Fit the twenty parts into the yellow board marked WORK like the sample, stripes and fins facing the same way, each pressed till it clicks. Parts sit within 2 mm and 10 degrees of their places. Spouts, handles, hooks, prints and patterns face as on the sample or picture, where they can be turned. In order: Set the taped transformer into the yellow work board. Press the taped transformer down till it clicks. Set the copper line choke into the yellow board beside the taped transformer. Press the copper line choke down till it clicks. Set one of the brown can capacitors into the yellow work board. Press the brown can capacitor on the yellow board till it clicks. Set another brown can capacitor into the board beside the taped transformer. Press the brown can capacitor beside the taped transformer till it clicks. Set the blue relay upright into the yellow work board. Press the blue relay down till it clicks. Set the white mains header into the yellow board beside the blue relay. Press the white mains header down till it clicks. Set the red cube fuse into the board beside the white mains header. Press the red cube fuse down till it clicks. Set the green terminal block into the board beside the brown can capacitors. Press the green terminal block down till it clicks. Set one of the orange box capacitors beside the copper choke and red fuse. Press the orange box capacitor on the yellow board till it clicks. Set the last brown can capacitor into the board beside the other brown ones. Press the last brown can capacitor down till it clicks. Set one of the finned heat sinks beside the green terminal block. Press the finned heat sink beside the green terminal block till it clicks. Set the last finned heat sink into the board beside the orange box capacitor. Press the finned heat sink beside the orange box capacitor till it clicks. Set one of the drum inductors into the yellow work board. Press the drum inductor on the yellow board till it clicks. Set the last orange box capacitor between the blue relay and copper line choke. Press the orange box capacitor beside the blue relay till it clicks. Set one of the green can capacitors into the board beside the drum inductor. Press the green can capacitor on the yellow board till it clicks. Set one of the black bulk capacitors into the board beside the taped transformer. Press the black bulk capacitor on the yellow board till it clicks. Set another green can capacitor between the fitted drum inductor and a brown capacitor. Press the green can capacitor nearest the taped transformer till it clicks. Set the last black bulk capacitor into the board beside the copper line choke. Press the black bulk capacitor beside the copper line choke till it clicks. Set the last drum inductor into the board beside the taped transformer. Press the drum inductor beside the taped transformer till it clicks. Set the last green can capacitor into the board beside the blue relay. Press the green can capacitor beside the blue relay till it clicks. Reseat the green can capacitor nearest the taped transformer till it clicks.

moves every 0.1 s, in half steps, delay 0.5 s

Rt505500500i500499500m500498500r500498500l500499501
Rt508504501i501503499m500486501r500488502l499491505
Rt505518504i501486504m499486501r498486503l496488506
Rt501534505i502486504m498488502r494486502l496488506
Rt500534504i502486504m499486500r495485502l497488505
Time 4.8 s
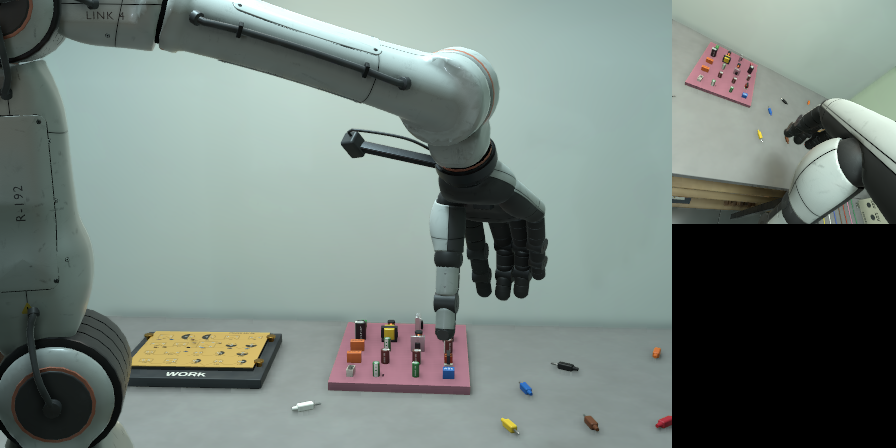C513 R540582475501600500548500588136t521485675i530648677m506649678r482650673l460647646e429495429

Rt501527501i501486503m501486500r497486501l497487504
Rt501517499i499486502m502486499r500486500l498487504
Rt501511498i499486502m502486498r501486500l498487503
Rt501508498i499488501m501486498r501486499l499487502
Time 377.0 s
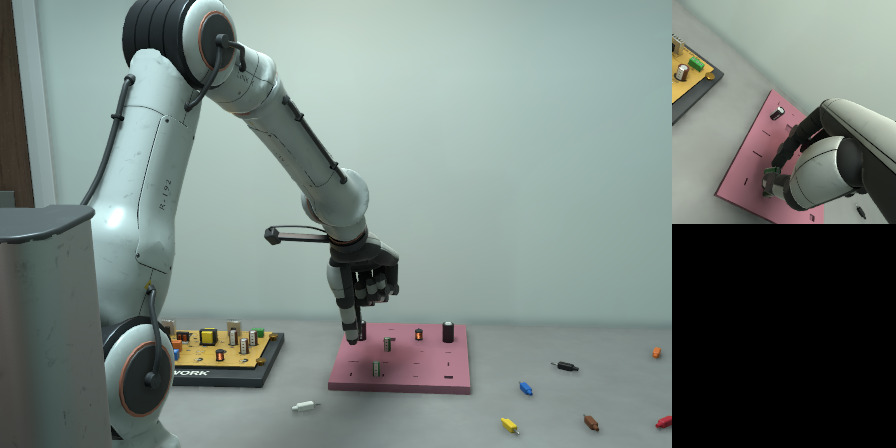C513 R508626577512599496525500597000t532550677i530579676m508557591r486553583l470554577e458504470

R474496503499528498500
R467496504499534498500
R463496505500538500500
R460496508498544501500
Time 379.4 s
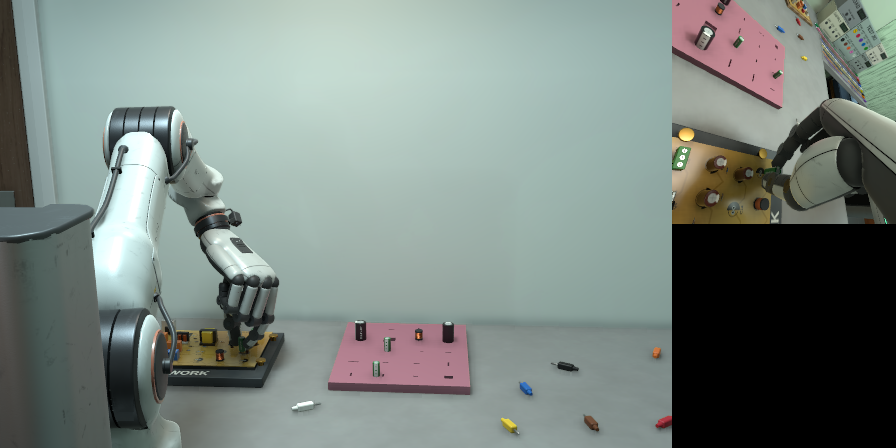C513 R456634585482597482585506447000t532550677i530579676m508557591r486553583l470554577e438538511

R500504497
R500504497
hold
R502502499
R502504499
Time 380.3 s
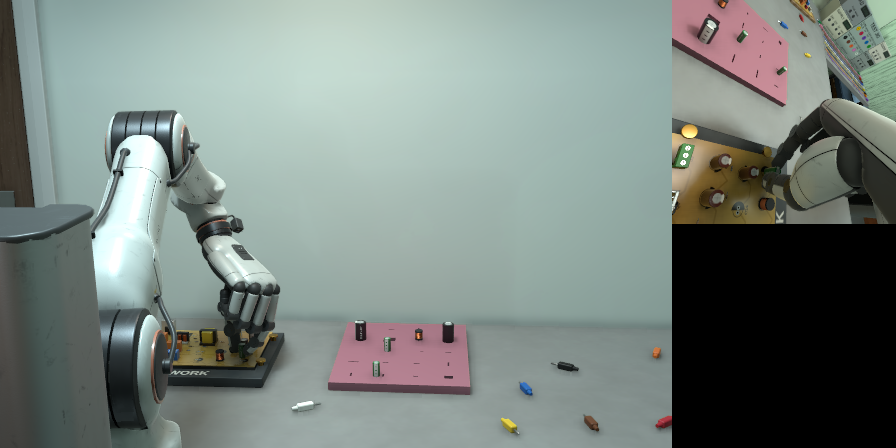C513 R456636585481597482585506447000t532550677i530579676m508557591r486553583l470554577e438538512

hold
R500500497
R500496497498502501500
R500496497500506503500
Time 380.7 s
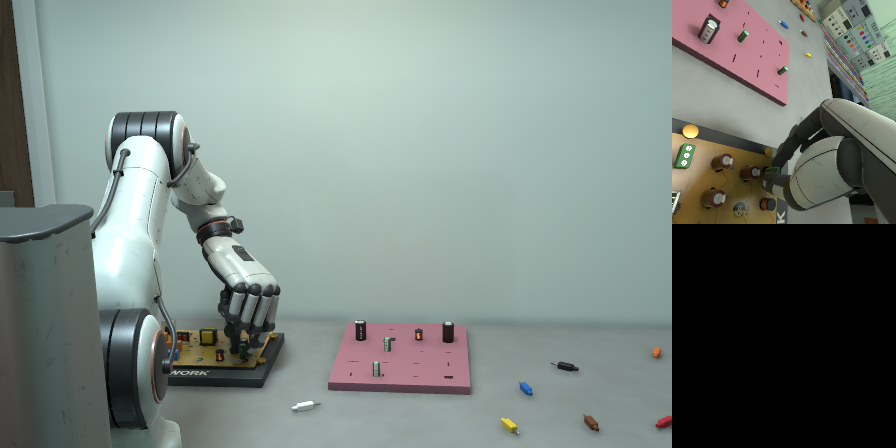C513 R456637585481597482585506447000t532550677i530579676m508557591r486553583l470554577e438538512

R502498496503510503500
hold
R502500496501502502500
R500502497
hold
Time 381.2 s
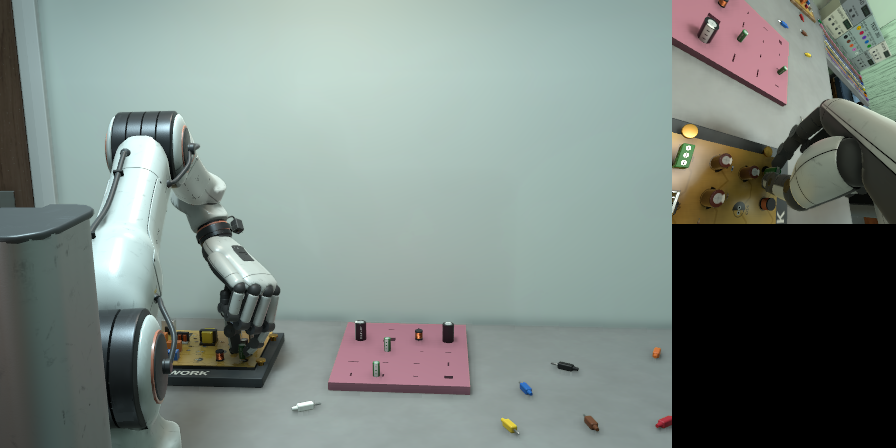C513 R456636585481596482584507446000t532550677i530579676m508557591r486553583l470554577e439539512

R500502497
hold
hold
R502498499
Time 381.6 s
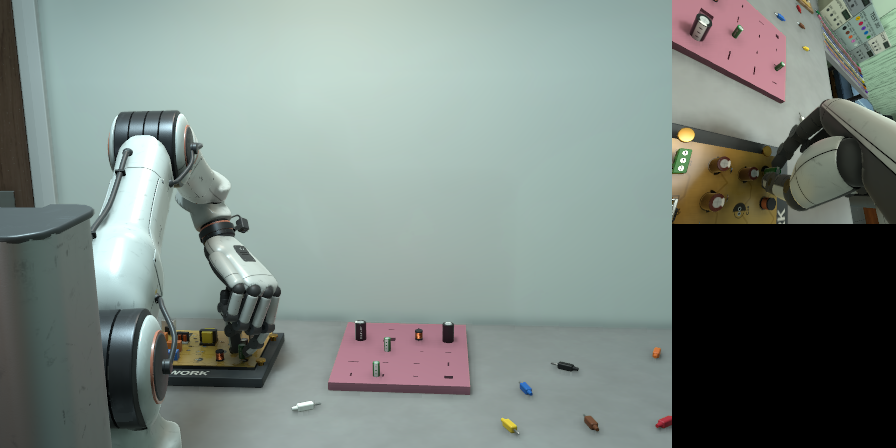C513 R456636585479596484582509443000t532550677i530579676m508557591r486553583l470554577e439538512

R502496499
R502496496500504503500
R502496496498508504500
R503498497498506504500
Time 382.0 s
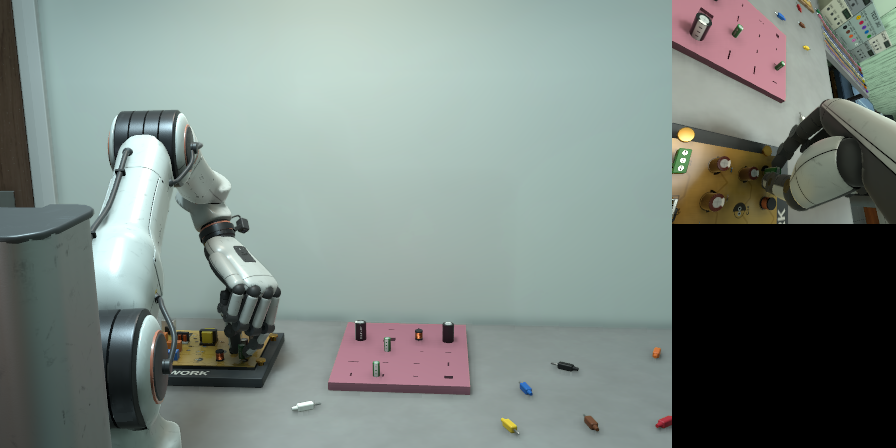C513 R456637585479596484582509443000t532550677i530579676m508557591r486553583l470554577e439538512

R502502499
R500502497
R500502497
hold
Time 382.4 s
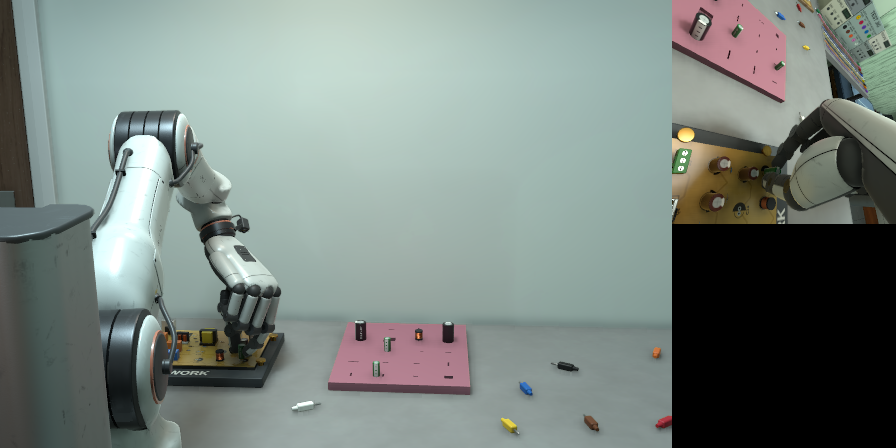C513 R456636585477596484581509441000t532550677i530579676m508557591r486553583l470554577e440539512

hold
R500498497
R500496497
R502496499500498500500
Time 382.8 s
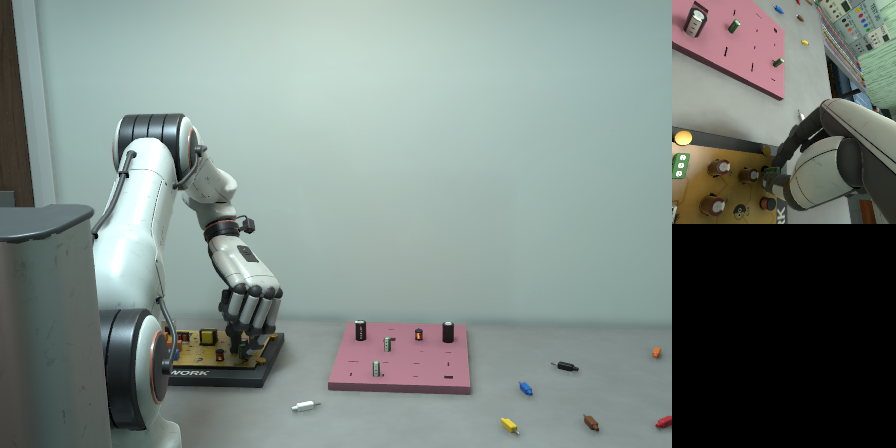C513 R456636585476596484579510440000t532550677i530579676m508557591r486553583l470554577e441539512

R502496499498496501500
R502498499
R502502499
R502502499
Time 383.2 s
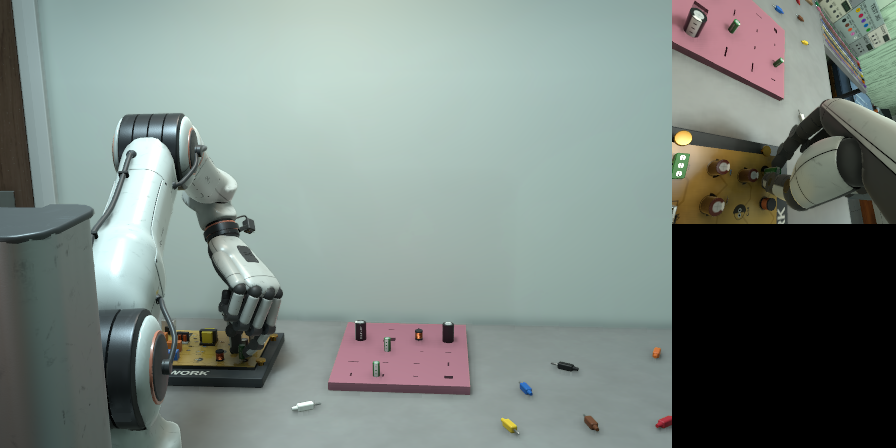C513 R456636585476596484579510440000t532550677i530579676m508557591r486553583l470554577e441539512

R502502499
hold
hold
hold
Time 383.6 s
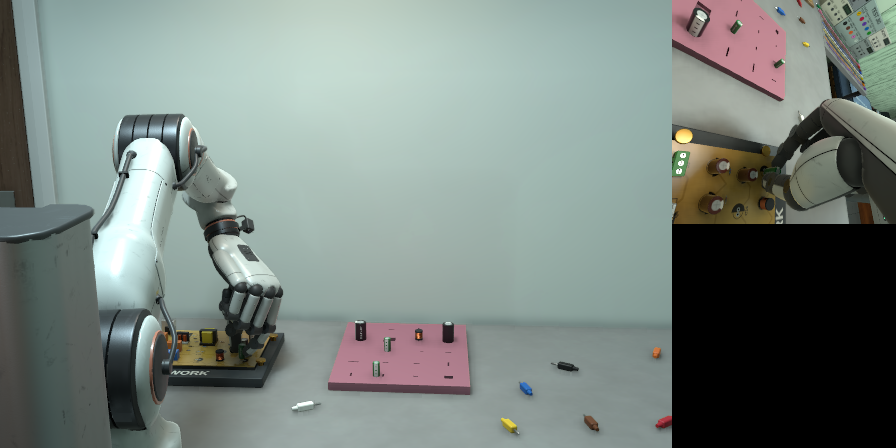C513 R456636585475595482580510441000t532550677i530579676m508557591r486553583l470554577e441540513

R500498497
R500496497
R499496496505500496500
R499496496508502494500
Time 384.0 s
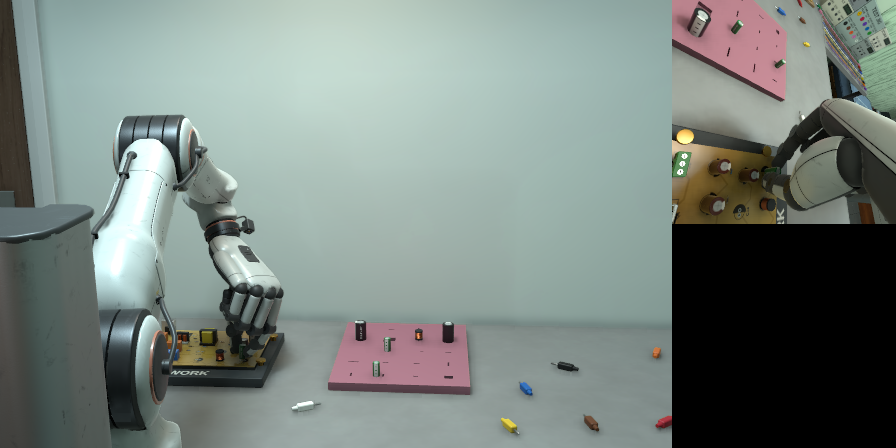C513 R457637585476595483580510441000t532550677i530579676m508557591r486553583l470554577e441540513

R499498496506502495500
R502502499
R502502499
hold
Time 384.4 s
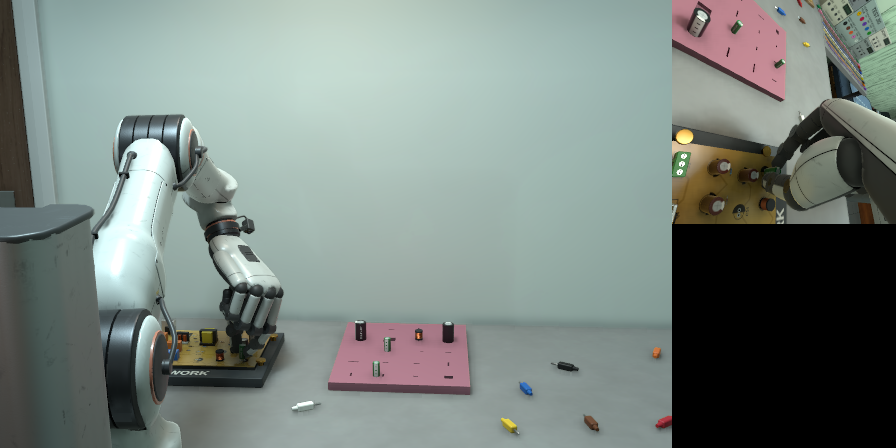C513 R457636585477596484580510441000t532550677i530579676m508557591r486553583l470554577e440539512

R500500497
hold
hold
R502498499
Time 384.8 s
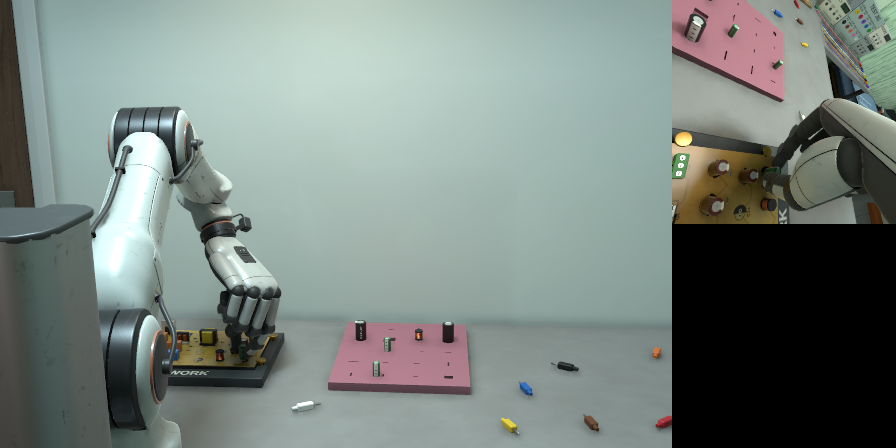C513 R456637585479597486580509441000t532550677i530579676m508557591r486553583l470554577e440537511

hold
R502500499
hold
R500500497
hold
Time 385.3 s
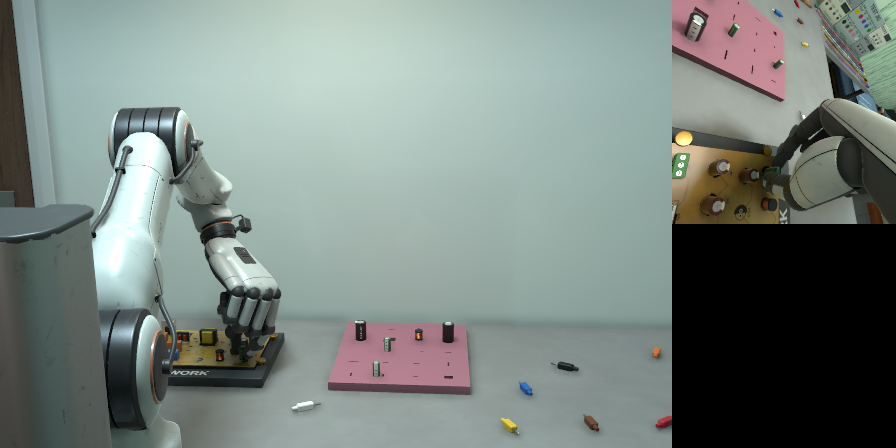C513 R456637585479597486580509441000t532550677i530579676m508557591r486553583l470554577e440537511

hold
hold
hold
hold
